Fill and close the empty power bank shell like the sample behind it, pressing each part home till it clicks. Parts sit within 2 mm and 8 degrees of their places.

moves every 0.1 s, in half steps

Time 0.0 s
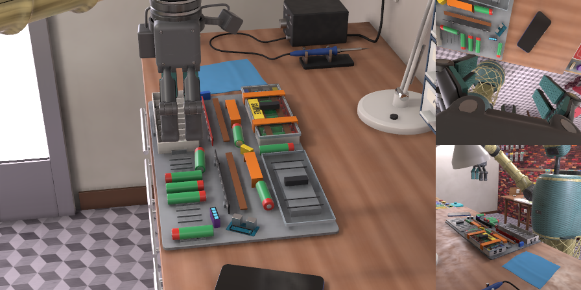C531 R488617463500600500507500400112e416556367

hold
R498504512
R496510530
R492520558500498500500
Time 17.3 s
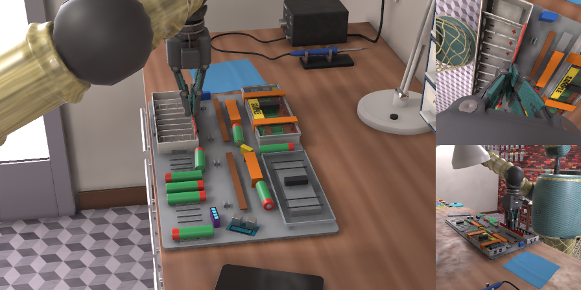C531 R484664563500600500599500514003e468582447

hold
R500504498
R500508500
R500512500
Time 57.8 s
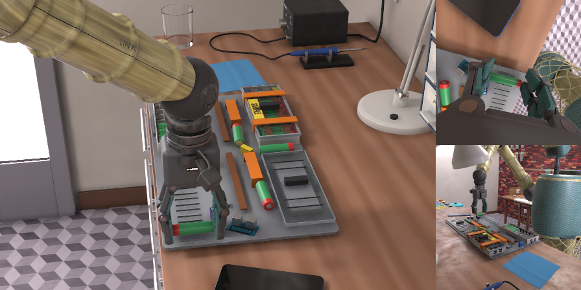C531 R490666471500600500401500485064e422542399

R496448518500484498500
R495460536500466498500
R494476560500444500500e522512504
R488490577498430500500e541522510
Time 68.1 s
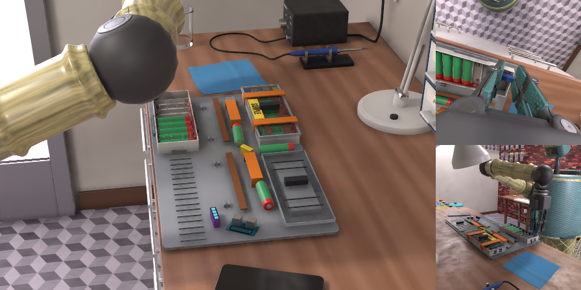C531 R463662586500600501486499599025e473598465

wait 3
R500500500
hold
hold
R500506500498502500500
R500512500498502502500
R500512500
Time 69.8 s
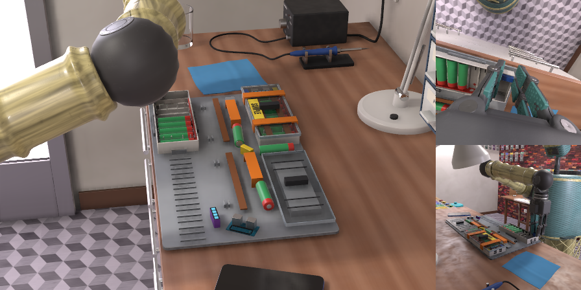C531 R463667586499600500487500599025e473599467

R500502500
hold
hold
R500500500500500500510
R500500500500500500506
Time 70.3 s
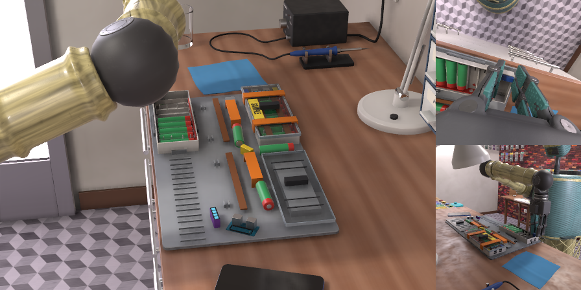C531 R463667586499600500487500599030e473599466

hold
hold
hold
R500496500e502506500
R509494506500500498481
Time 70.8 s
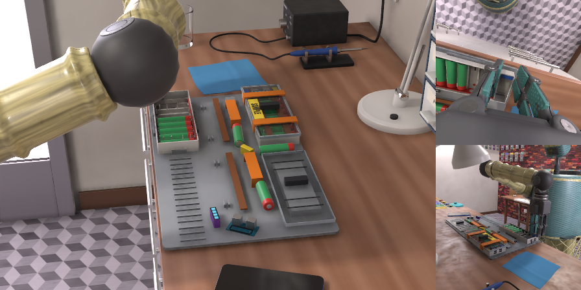C531 R463667586499600500487500599031e473600466

R525496515501500496500
R534500523501500494500
R531502521499500494500
R520500512
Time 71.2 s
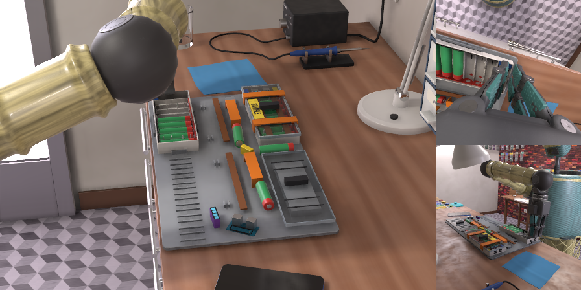C531 R469666590503600500487500599012e472599470

R507498506500500498500
R502500500e502506498
R500506500e504510499
R500512500
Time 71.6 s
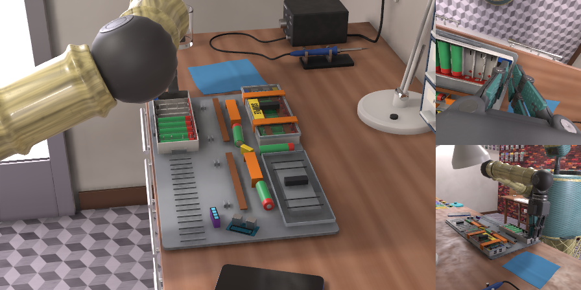C531 R470667590503600500487500599012e472600470

R500518502
R498520500
R498526500
R498530502
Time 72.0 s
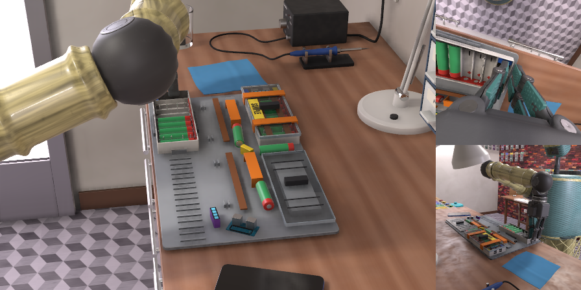C531 R470668590503600500487500599012e473601471

R498530502
hold
hold
hold
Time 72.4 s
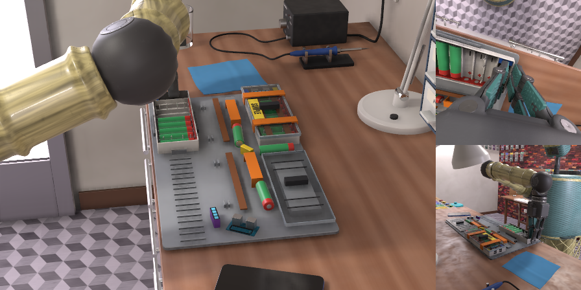C531 R470668590503600499487501599012e473601471

R497516504
R497504504503500496500e501502496
R497488504e499496496
R500472498502502498500e498486491
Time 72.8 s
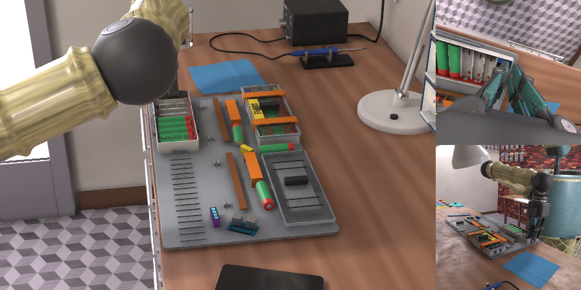C531 R470668591503600500486501599012e472601471

R506466479502512498500e499478475
R515474458502524498530e503478456
R529486428502540500500e506480430
R535494407502552502500e506480409
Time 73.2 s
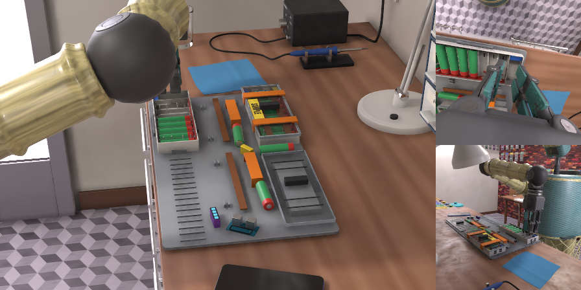C531 R473662582504600501504499600038e473596461

R537498397502556502500e504482399
R540498396502558502500e500482398
R540498396502558502500e496484399
R540500396500558502500e491484402
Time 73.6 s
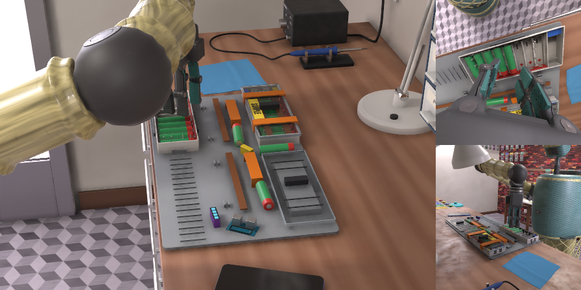C531 R481662559503600501545498589042e473592439

R540500394500560502500e489488404
R538500395500558500500e485488405
R540500396500558500500e480488406
R540500396500558502500e477488412
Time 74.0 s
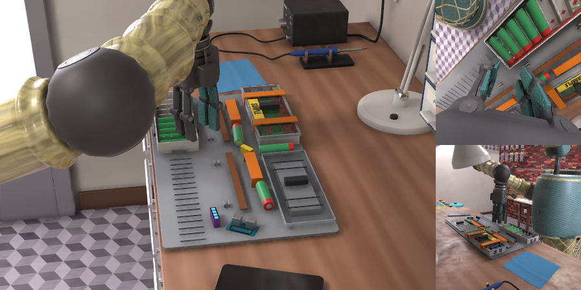C531 R490662537503600501579497561042e470590418

R540498396500560502500e473490413
R540500396500560502500e473494415
R540500394500558502500e470496416
R540498396500558500500e467494422
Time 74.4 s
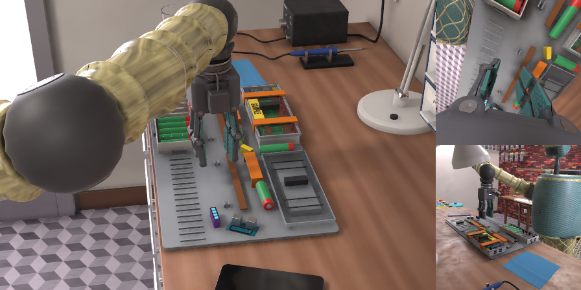C531 R499662514501600501598498521042e464588399

R537500397500558500500e466498426
R537500397500558502500e465500430
R536502405500554502500e468502436
R534508415498548502500e474504448
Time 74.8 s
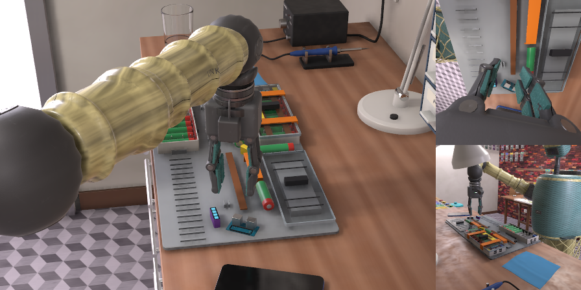C531 R507662492501600501598500478042e456588383

R524514442498532500500e484504468
R512518470498518500500e493506482
R504512491
R500504500
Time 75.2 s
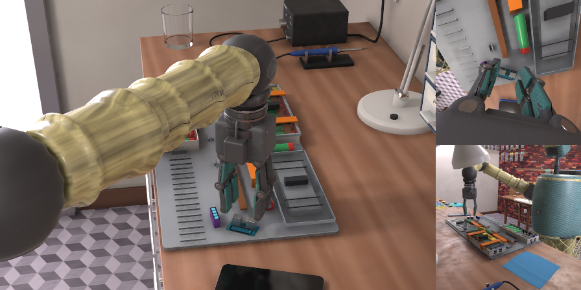C531 R510665483500600500593500462042e454590378

R500500502
hold
hold
R500512502
R498524502500502500500
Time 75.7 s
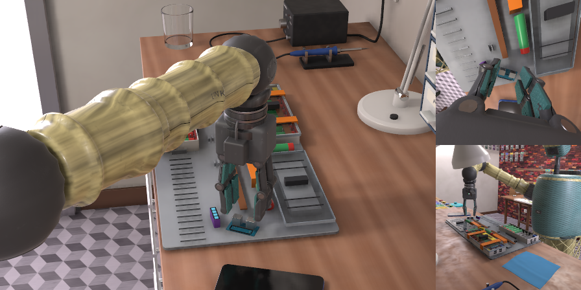C531 R510666483501600500593499463042e454590378

R498526502
R500518500
hold
R500504500
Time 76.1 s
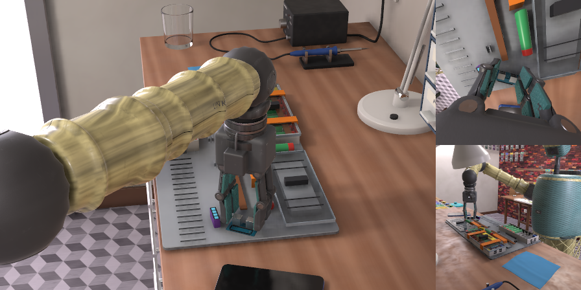C531 R510670483500600500592500462042e455591378

R500502502500500500486
hold
hold
hold
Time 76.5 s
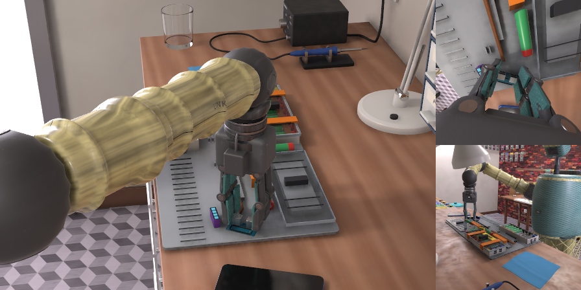C531 R510670483500600500592500462037e455591378

R498494500
R498474500e495496497
R499452504e492486500
R494448521500496500500e497478514
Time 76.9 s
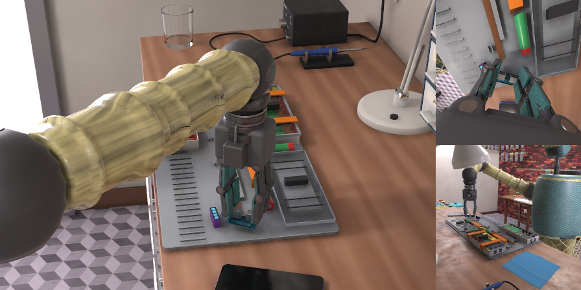C531 R510665483500600500592500462037e454590378

R484456546500494500500e506476530
R473476574500490500500e518480551
R466492595500486500500e525484566
R462498605500486500500e529486577
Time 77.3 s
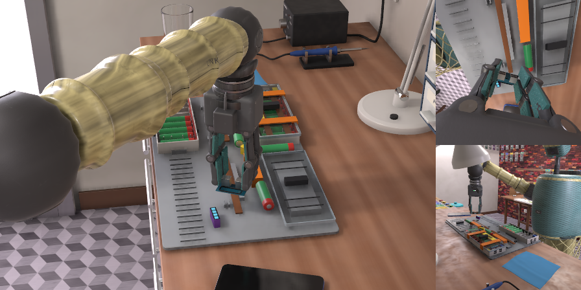C531 R505659498501600500595499469037e457585388

R462500605500486500500e529488579
R463500603500484500500e526490581
R463500603502484500500e524492582
R464500605502486500500e522492584
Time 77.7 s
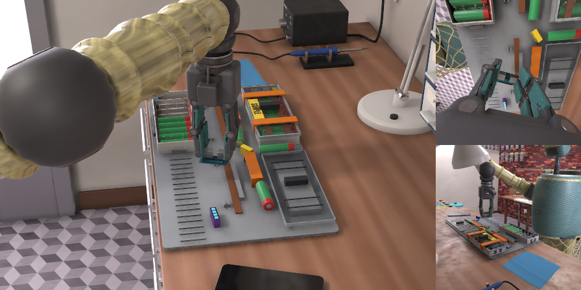C531 R497659520500600500598500480037e463583406

R462498607502486500500e520494590
R462500605500486500500e516496591
R463500603500486498500e514498591
R462500605502484498500e512500592
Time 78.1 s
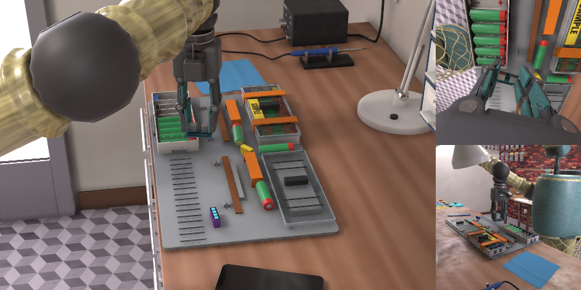C531 R489659543501600499600499490037e467581427

R462500605502484500500e507502593
R462500605502486500500e503504597
R465500603500486500500e501506596
R462498605500486500500e498508598
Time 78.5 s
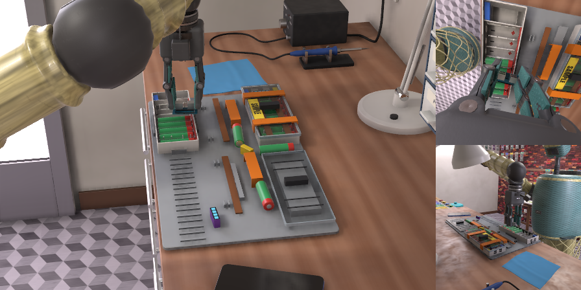C531 R481659566500600500600500501037e468582448

R462500605502486498500e494510597
R464504597502486498500e492512590
R471506584502488500500e491514582
R480512557502492500500e493510554
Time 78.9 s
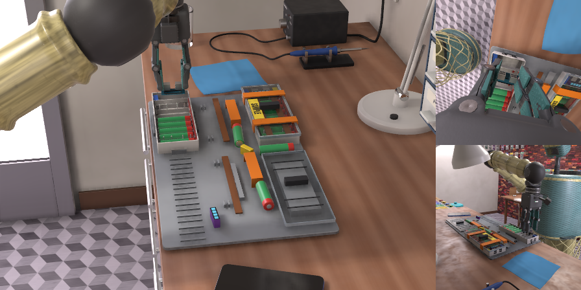C531 R473660586500600500599500511037e466584468

R487516532e498510530
R496510511500498498500
hold
hold
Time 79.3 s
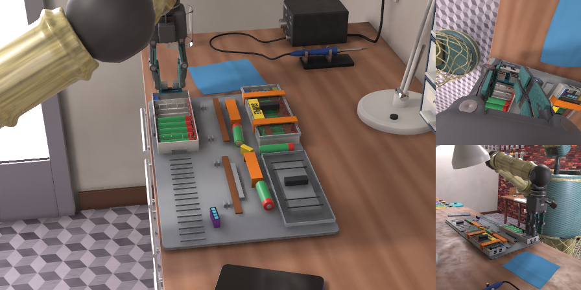C531 R472662591501600500599499513037e466586472

hold
hold
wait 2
R500508498
R500514498502498502500
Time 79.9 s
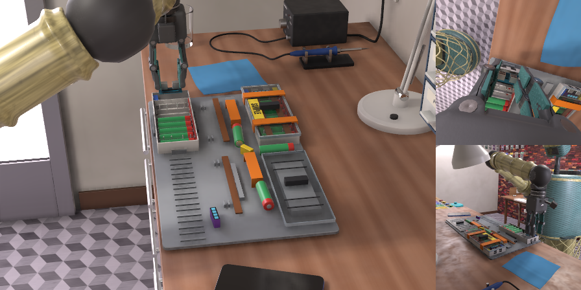C531 R472663591501600500599499514037e466586472

R500514500
R500508500
R498504502
R499502504
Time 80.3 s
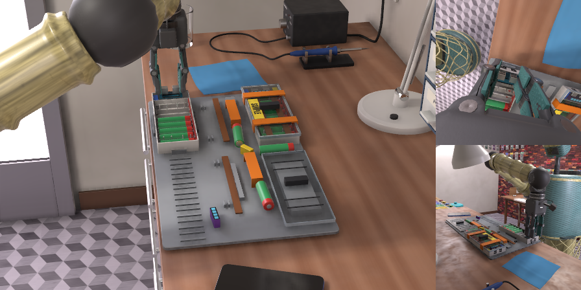C531 R472665591500600501599500514037e466587472

R499506504
R500508502
R500512500
R500514498
